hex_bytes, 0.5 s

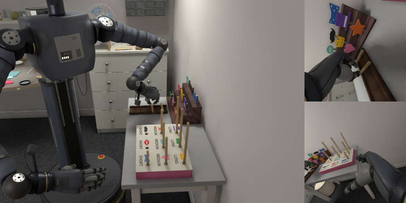R -230 593 642, 30 46 84, 95 -8 -29, 96, tips 15 -12 123, 21 106 124, 4 106 125, -13 107 122, -28 104 102. L -7 659 1258, -5 83 56, -100 0 -7, 3, tips 15 -34 125, 16 -60 126, 7 -44 75, -10 -40 66, -22 -39 60. Base. Camera 719, 0 46 89, 100 1 0

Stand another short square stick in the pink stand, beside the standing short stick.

80080080080080080000080080080080080080080080080080080080080080080082A7F587680A7EE805F81800800800800800800800800800800800800800800800800800800
